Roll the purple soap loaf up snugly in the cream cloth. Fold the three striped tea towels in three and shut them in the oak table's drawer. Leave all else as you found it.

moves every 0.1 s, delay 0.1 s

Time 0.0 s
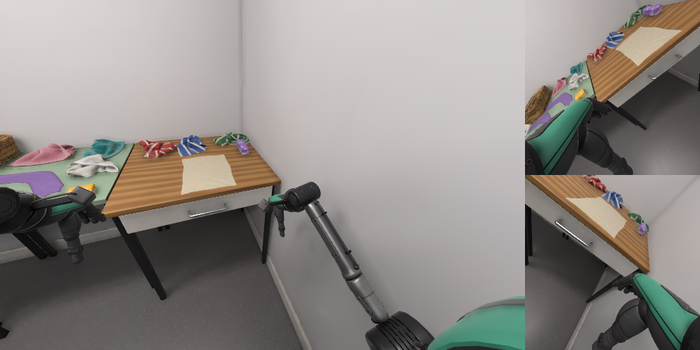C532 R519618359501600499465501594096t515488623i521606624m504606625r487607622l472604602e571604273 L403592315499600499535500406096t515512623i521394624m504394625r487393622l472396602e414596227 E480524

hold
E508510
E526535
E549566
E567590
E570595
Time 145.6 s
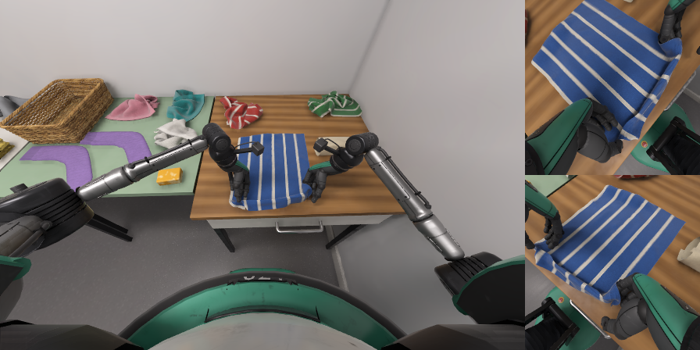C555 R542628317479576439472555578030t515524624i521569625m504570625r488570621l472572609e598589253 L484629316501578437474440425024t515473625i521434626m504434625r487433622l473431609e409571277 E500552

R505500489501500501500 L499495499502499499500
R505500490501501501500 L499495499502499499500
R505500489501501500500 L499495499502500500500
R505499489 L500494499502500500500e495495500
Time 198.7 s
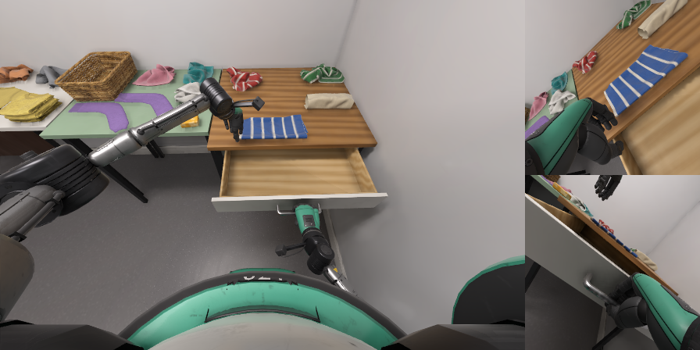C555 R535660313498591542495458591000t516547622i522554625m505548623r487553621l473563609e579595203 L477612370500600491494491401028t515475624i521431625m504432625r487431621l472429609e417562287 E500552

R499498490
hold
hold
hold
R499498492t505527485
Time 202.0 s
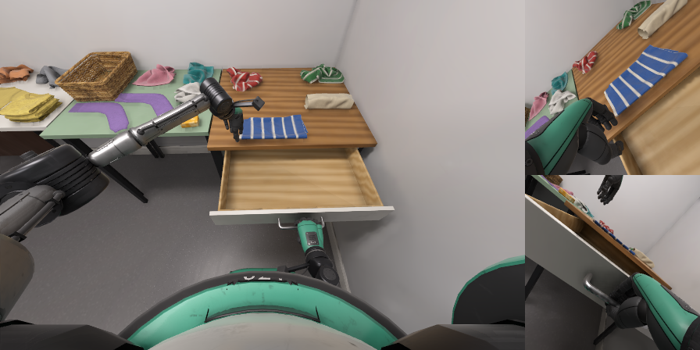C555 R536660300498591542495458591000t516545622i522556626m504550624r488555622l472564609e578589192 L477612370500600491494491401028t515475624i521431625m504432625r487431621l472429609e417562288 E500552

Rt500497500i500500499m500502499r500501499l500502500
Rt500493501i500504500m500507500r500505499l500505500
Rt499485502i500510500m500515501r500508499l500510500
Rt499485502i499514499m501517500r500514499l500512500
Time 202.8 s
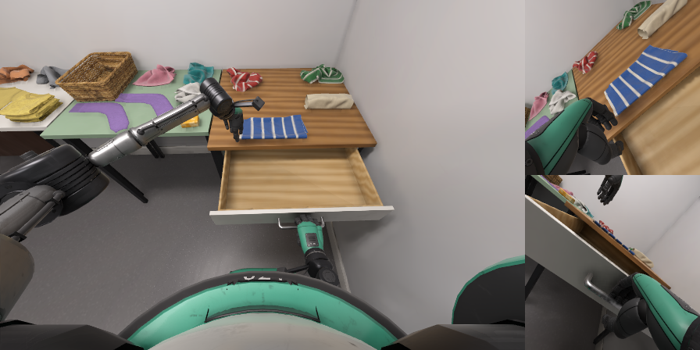C555 R535659299498591542496458591028t515526625i521569625m504569625r488572621l472576609e578589192 L477611370500600491494491401028t515475624i521431625m504432625r487431621l472429609e417562288 E500552

Ri500499500l500495500
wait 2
Rm499500500
hold
R500499500
R500496500
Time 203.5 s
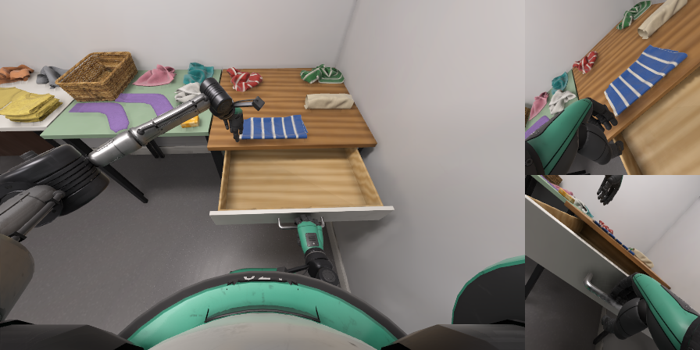C555 R535659299498591542496458591028t515525624i521568625m503568626r488569622l472571609e578589192 L477611370500600491494491401028t515475624i521431625m504432625r487431621l472429609e417562288 E500552

R500493500
R500488499e508497499
R500484499
R500481497m501500500
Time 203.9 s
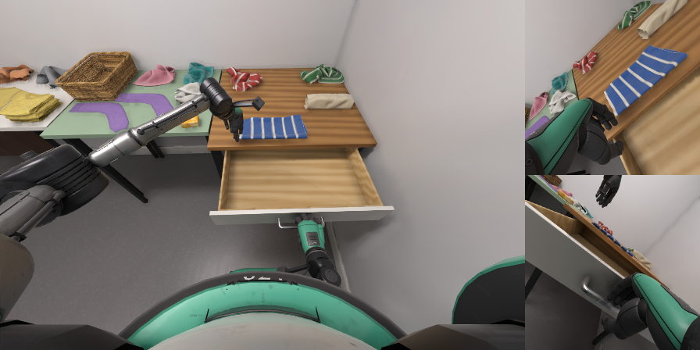C555 R535656299498591542496458591028t515525624i521568625m503568626r488569622l472571609e579588191 L477611370500600491494491401028t515475624i521431625m504432625r487431621l472429609e417562288 E500552

R500480494
R500483493
R500487494
R500493497
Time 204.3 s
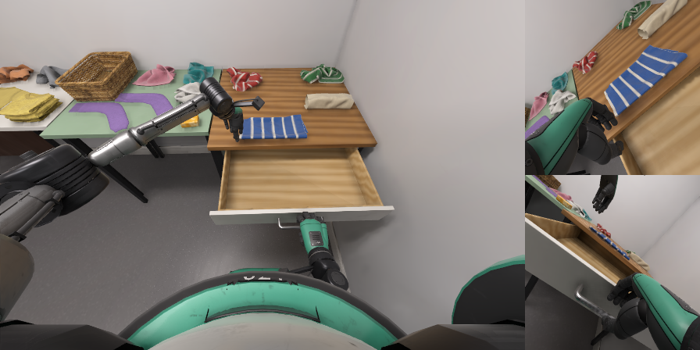C555 R535648297498591542496458591028t515525624i521568625m504568626r488569622l472571609e582585189 L477611370500600491494491401028t515475624i521431625m504432625r487431621l472429609e417562288 E500552

hold
hold
hold
R501491501t500497500i500503500m500503500r500503500l500503500 L500500501t500503500i500497500m500496500r500497500l500497500
R502481503t500491500i500509500m500509500r500509500l500508500 L501500502t500509500i500491500m500491500r500491500l500491500
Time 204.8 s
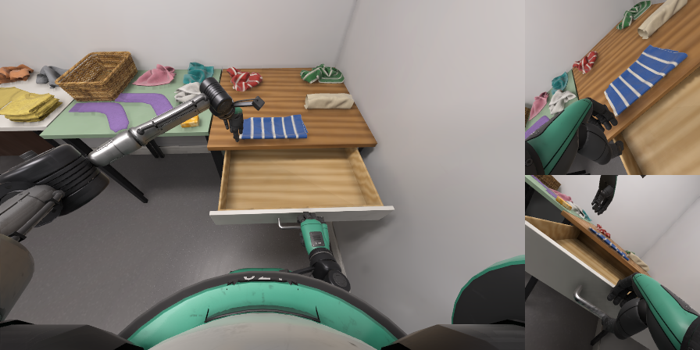C555 R535647297498591542496458591028t515525624i521568625m504568626r488569622l472571609e583584188 L477611370500600491494491401028t515475624i521431625m504432625r487431621l472429609e417562288 E500552

R504469505500499500500t500486500i500514500m500514500r500513500l501511500 L502499503t500514500i500486500m500486500r500486500l501489500
R505462508t500487500i500513500m500513500r500513500l501510500e524494509 L503499504t500513500i500487500m500488500r500487500l500488500
R505464518499499500500e524502521 L503500506m500492500
R504472530497499500500l500504500 L503502507501500500500i500497500
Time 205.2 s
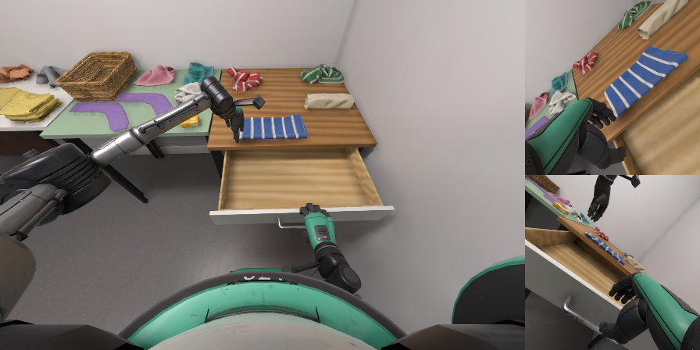C555 R537636299498591542495458591052t515513624i521581625m504581626r488581622l473582609e589582190 L478611371500600491494491401053t515487624i521419625m504419625r487418621l473417610e418562289 E500552

R503480541495499500500l499503500 L503504508
R502484547495499500500 L503504509502500500500
R502486549495499500500 L503504510
R502487549494499500500 L503504510
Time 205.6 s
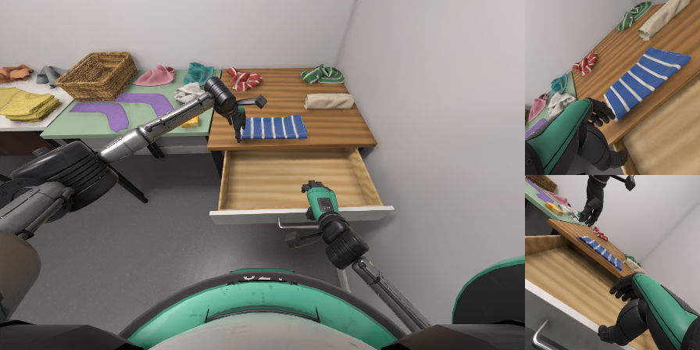C555 R538627314498593537494463593059t515510624i521584625m504584626r488585622l472587609e595589207 L479613374500600493494493400060t515491624i521416625m504416625r487415621l472414610e421562290 E500552

R502486549494499500500 L503503510501500500500
R502486550495500500500 L503504509502500500500
R503486550495500500500e494504555 L503504509
R503487550495500500500 L503504509502500500500
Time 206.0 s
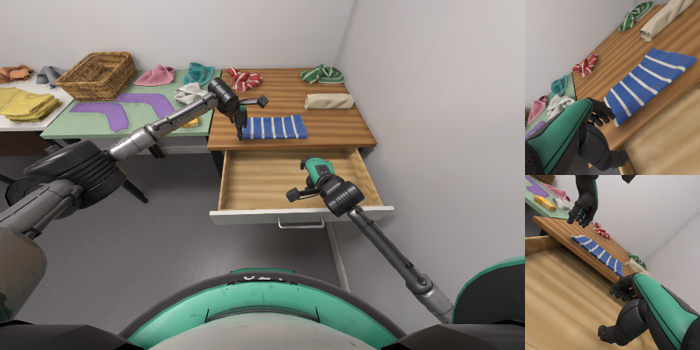C555 R539622334498596529493471595060t515509624i521584625m504584626r488585622l472587609e593595229 L480614378500600494494494400060t515491624i521416625m504416625r487415621l472414610e424562291 E500552

R503487550495499499500 L502504510
R502490550494499499500 L503506510502500500500
R502497550494500500500 L503508512
R502505550493500500500 L503512514
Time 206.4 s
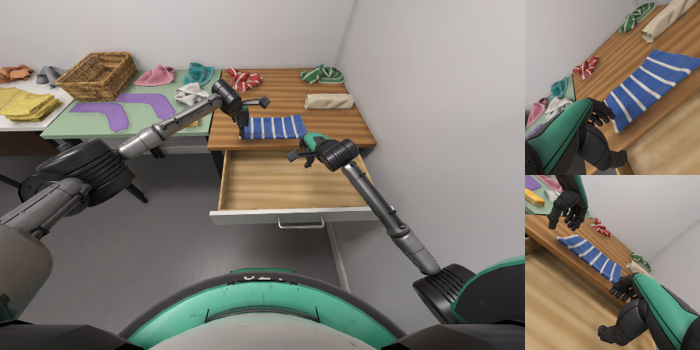C555 R539617354499598521492479598060t515509624i521584625m504584626r488585622l472587609e588594252 L481616383500600496494496400060t515491624i521416625m504416625r487415621l472414610e428562293 E500552

R503510550493500500500 L503514515501500500500
R503510551493500499500 L504514515502500500500
R503511551494501499500 L504514515
R502511550494501499500 L503513514502500499500
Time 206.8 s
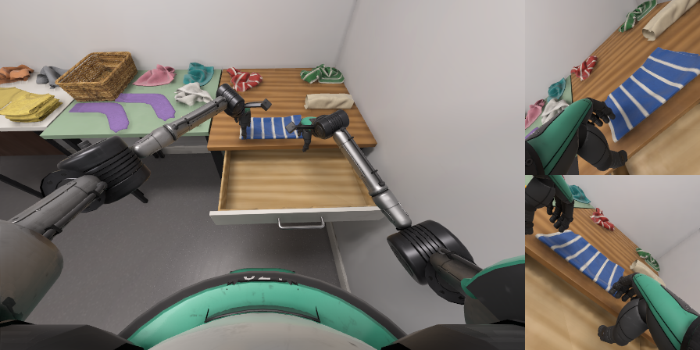C555 R540621375499600509492490599060t515509624i521584625m504584626r488585622l472587609e580589271 L482622389500600498494498400060t515491624i521416625m504416625r487415621l472414610e435562294 E500552

R502512546494500500500 L502513513
R502512539495500500500 L502512511502500500500
R502513526 L502510508
R501514514 L501508504
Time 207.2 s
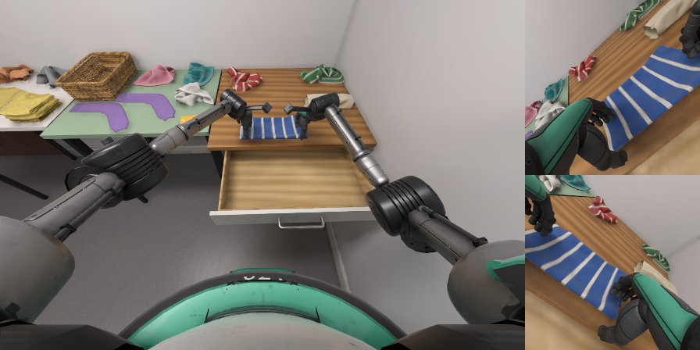C555 R540625393499600500492500600059t515510624i521584625m504584626r488585622l472587609e568576288 L483628394500600499494499400060t515491624i521416625m504416625r487415621l472414610e444562296 E500552

R501513506 L500506501
R500510503 L500505500
hold
R500502501
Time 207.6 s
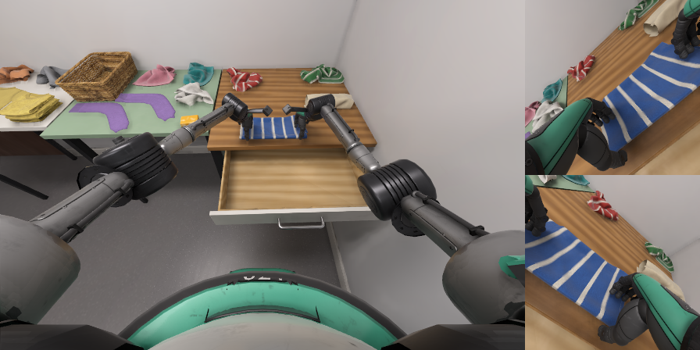C555 R540630397500600500492500600060t515510624i521584625m504584626r488585622l472587609e564572292 L483631395500600500494500400060t515491624i521416625m504416625r487415621l472414610e448562296 E500552

hold
hold
R500502499 L500502500
R500504499 L500504500
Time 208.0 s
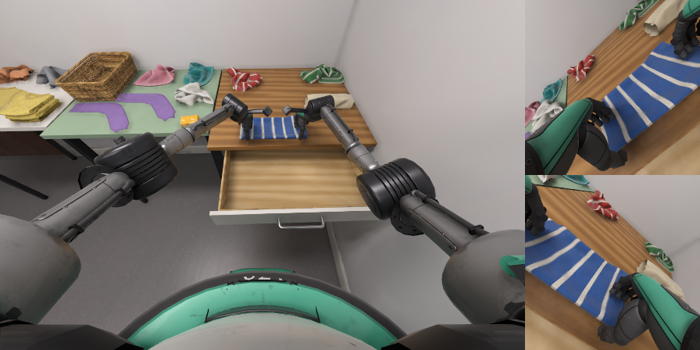C555 R540631398500600500492500600060t515510624i521584625m504584626r488585622l472587609e563572292 L483631395500600500494500400060t515491624i521416625m504416625r487415621l472414610e448562296 E500552

R500506500 L501505500
R500505500 L501505500
hold
hold
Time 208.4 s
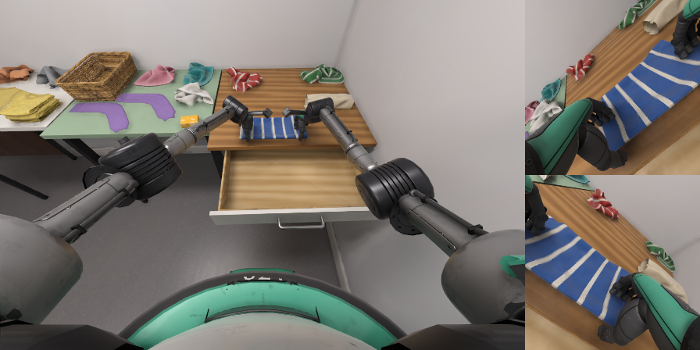C555 R540633398500600500492500600060t515510624i521584625m504584626r488585622l472587609e563572292 L484633396500600500494500400060t515491624i521416625m504416625r487415621l472414610e450562296 E500552

R500500500
hold
hold
R500500500 L499501500
R500501500 L500502500
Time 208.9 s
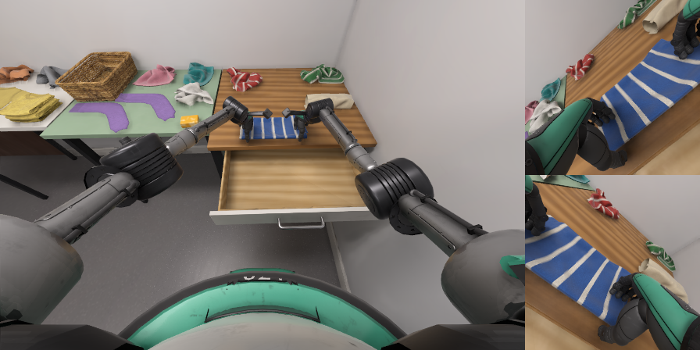C555 R540633398500600500492500600060t515510624i521584625m504584626r488585622l472587609e563572292 L484633396500600500494500400060t515491624i521416625m504416625r487415621l472414610e450562296 E500552

hold
hold
hold
R500501500 L500501500
R500502500
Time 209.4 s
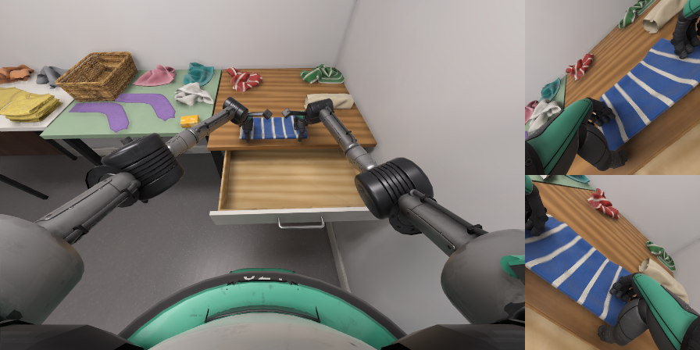C555 R540633398500600500492500600059t515510624i521584625m504584625r488585622l472587609e562572292 L484634396500600500494500400060t515491624i521416625m504416625r487415621l472414610e451562296 E500552

L500501499
hold
L500501500m500500501
hold
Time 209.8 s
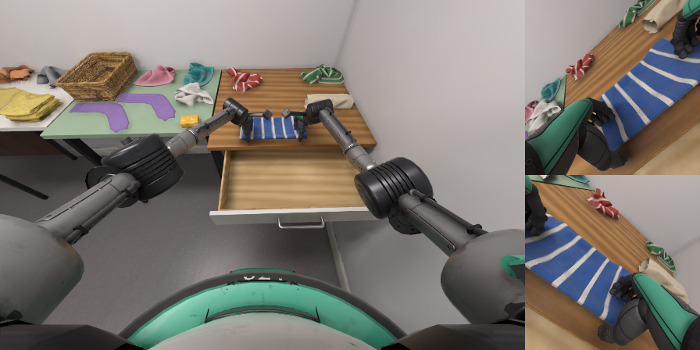C555 R540634398500600500492500600059t515510624i521584625m504584625r488585622l472587609e562572292 L483634396500600501494501400060t515491624i521416625m504415625r487415621l472414610e451562296 E500552

hold
R500501498m500501500 L500501498499500500500
R500501497499500500500 L500501497
R500501495 L500501495
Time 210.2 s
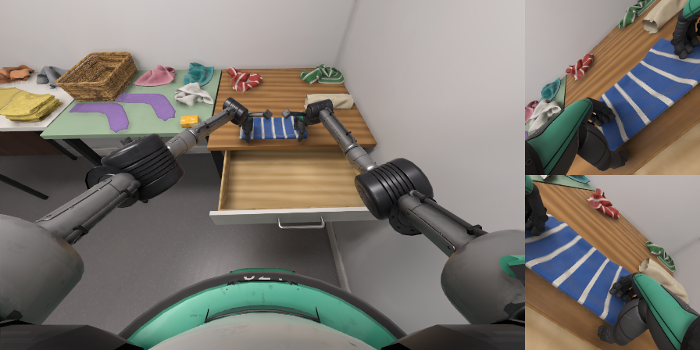C555 R540634397500600500492500600060t515509624i521584625m504585625r488585622l472587609e562572292 L484634395500600500494500400060t515491624i521416625m504415626r487415621l472414610e451562296 E500552

R500500493498500500500 L499501493498500500500m500501500
R501500492 L499501492
R501501492498500500500 L500501492498500500500
R501501492 L500501492498500500500
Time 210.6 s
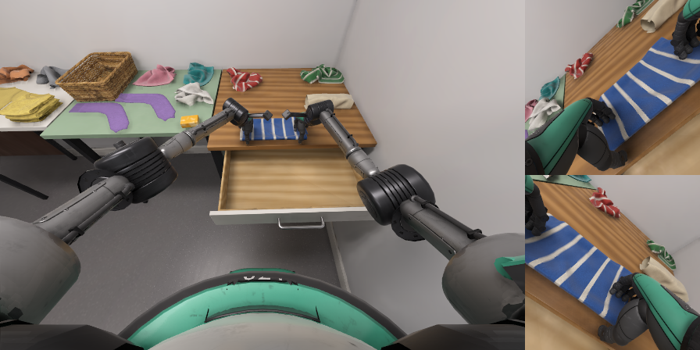C555 R541633395500600499492501600060t515509624i521584625m504586625r488585622l472587609e564574290 L484634393500600499494499400060t515491624i521416625m504415626r487415621l472414610e447563295 E500552

R500500493498500500500m499498500 L500501492498500500500
R500501494 L499501493
R500501496 L499501495m500502500
R500501497499500500500m500498500 L499501497499500500500
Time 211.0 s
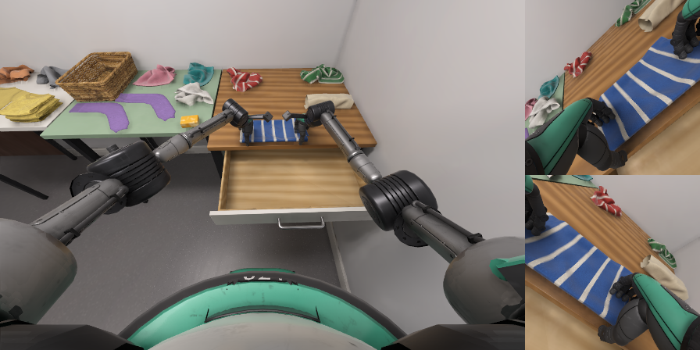C555 R541633392500600497492503600060t515509624i521584625m503585625r488585622l472587609e566577288 L484634390500600498494498400060t515491624i521416625m504415626r487415621l472414610e443565294 E500552

hold
Rm501498500 L500501500
Rm501498500 L500501500499500500500
hold
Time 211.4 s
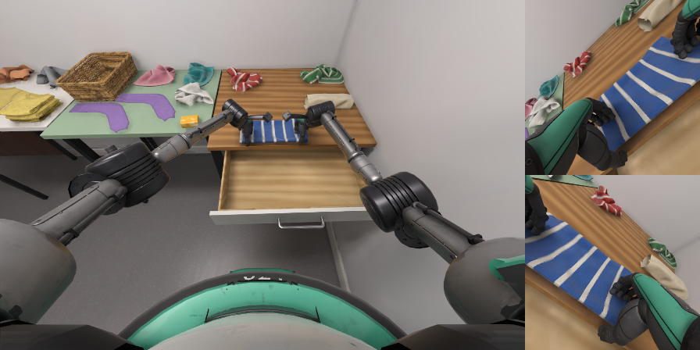C555 R541633392500600497492503600060t515509624i521584625m504585625r488585622l472587609e566577288 L484634390500600497494497400060t515491624i521416625m504416625r487415621l472414610e443565294 E500552

Rm500498501 Lm500501500
R500500500m500498501
R500496500500500500500 L500496500500500500500
R501490500501500500500 L501489500501500500500
R502485503502498500500 L504484502502501500500e493494502
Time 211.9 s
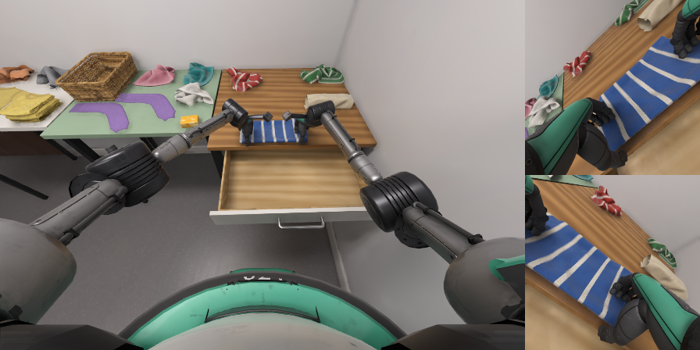C555 R541633392500600497492503600059t515509624i521584625m504583626r488585622l472587609e566577288 L484633390500600497494497400060t515491624i521416625m504416625r487415621l472414610e443565294 E500552

R502483507503497500500m500501500 L507483504503503499500m500499500
R502488506502497500500 L505488505502503499500
R501495503
hold
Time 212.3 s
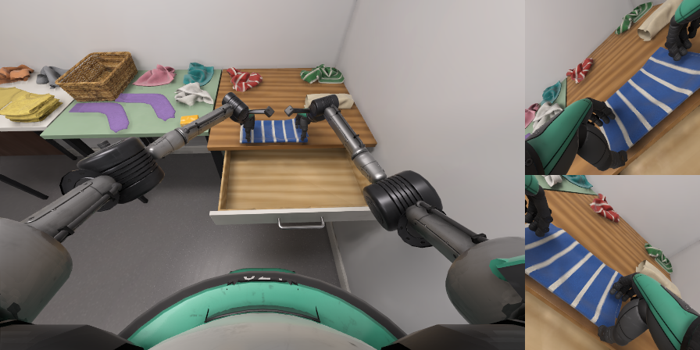C555 R541627394500600500489500599059t515509624i521584625m504583626r488585622l472587609e568576288 L486627391500600500491500400060t515491624i521416625m504416625r487415621l472414610e441563295 E500552

hold
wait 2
R500499500 B501500500
B506500500
B514500500
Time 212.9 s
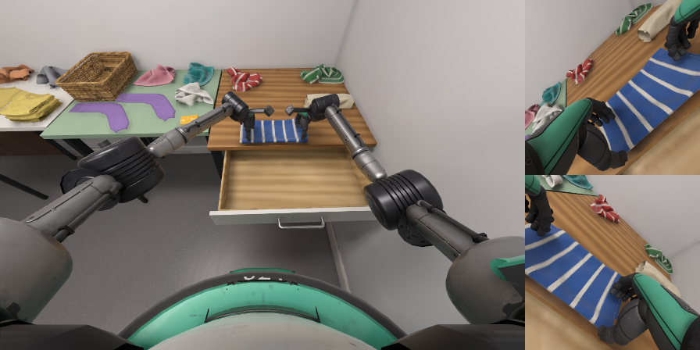C555 R542627394500600500488500599059t515509624i521584625m504584626r488585622l472587609e568576289 L486627391500600500491500400060t515491624i521416625m504416625r487415621l472414610e441563295 E500552

L500501501 B522500500
B528500500
B532500500
B531500500
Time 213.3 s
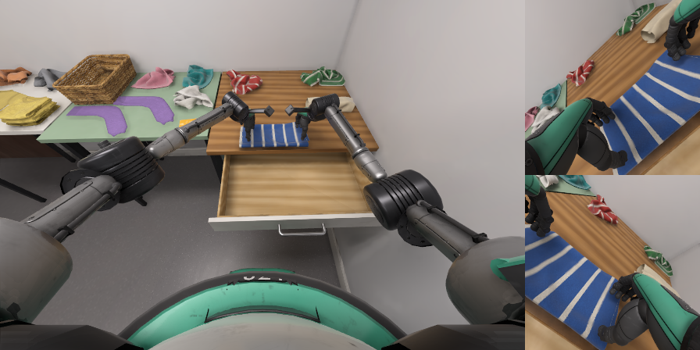C555 R542627394500600500488500599059t515509624i521584625m504584626r488585622l472587609e568576289 L486627391500600500491500400060t515491624i521416625m504416625r487415621l472414610e441563295 E500552

B527500500
B519500500
B511500500
hold
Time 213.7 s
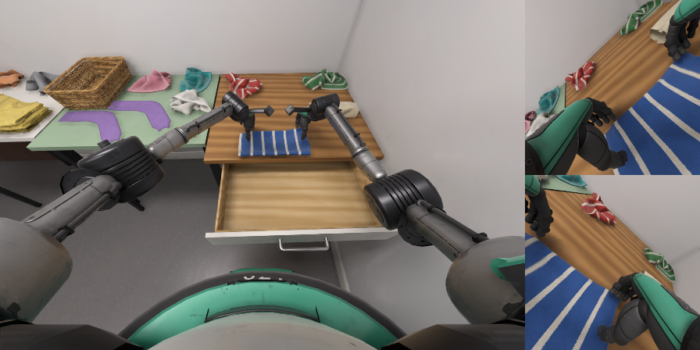C555 R542627394500600500488500599059t515509624i521584625m504584626r488585622l472587609e568576288 L486628391500600500491500400060t515491624i521416625m504416625r487415621l472414610e441563294 E500552

hold
hold
hold
hold
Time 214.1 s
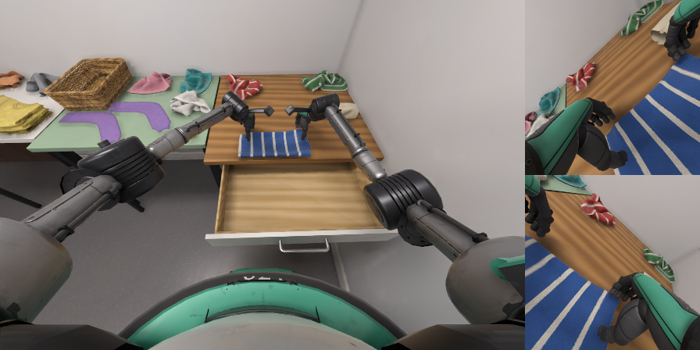C555 R542627394500600500488500599059t515509624i521584625m504584626r488585622l472587609e568576289 L486627391500600500491500400060t515491624i521416625m504416625r487415621l472414610e441563295 E500552

R500504502t500503500i500497500m500497499r500497500l500497500 L501504502t500497500i500503500m500503500r500503500l500502500
R501507501t500505500i500495500m500495499r500495500l500495500 L501507502t500495500i500505500m500505500r500505500l500504500
R501509501t500505500i500495500m500495500l500495500 L502509501t500495500i500505500m500505500
R501509501t501500500i500499500m500499500r500496500l500496500 L502509501t500495500i500505500m500505500r500505500l500503499
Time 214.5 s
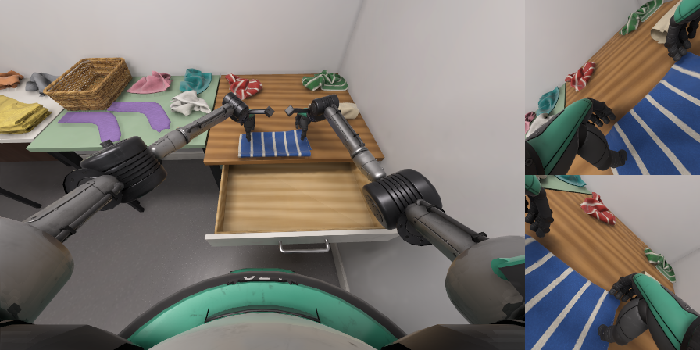C555 R542628394500600500488500599055t515512624i521582625m504581625r488582622l472584609e567576289 L486629392500600500491500400055t515489624i521418625m504418625r487417621l472416610e442563295 E500552

Rt501511499i500495500m500498500 Lt500495500i500503500m500501500l500503500
R500502501t500501500i500498500 Lt501482497i500509499m500505499l500502500
Rt500509500i500495500m500497500 Lt500499500i500501500m500501500
Rt499497500i499500500m500499500 Li500499500
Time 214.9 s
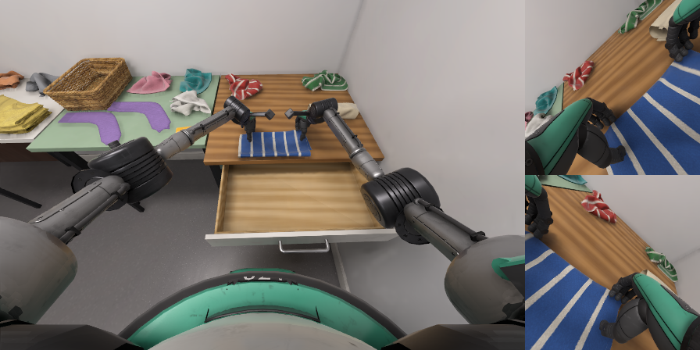C555 R542631395500600500488500599044t516519624i521577625m504578625r488579622l472580609e566575289 L486631392500600500491500400042t515481624i521424625m504422625r487422621l472420609e445563295 E500552

Rt500498500i500501500
L500500500m500499500
Ri500501500
L500500500
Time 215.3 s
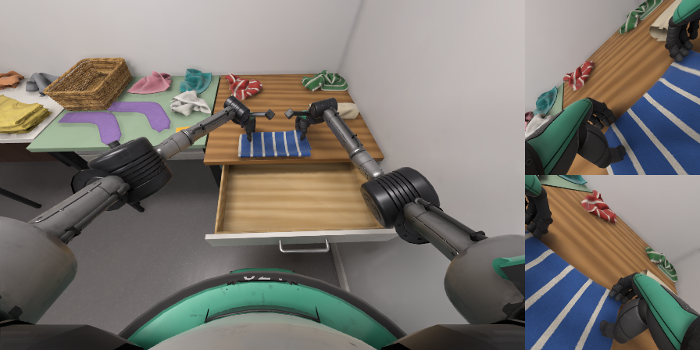C555 R542631395500600500488500599046t515517624i521577625m504577625r488579622l472580609e566575289 L486631392500600500491500400045t515483624i521423625m504423625r487422621l472420609e445563295 E500552

R500502499 L500502499
R500505499 L500505497
R499507498 L501507497
R499506499 L501506497
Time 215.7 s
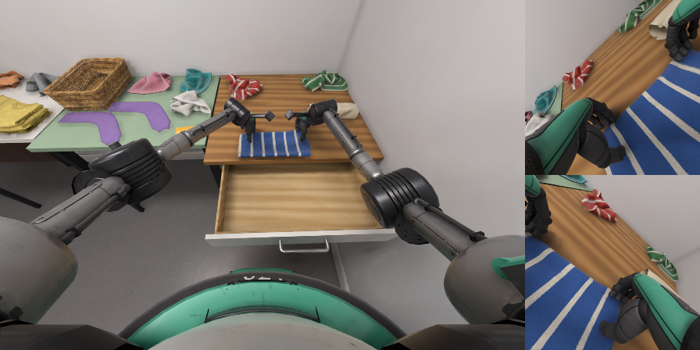C555 R542632395500600500488500599046t515516624i521577625m504577625r488579622l472580609e566575289 L486633392500600500491500400045t515483624i521423625m504423625r487422621l472420609e445564295 E500552

L501504498
R500501499
Lt500501500
hold
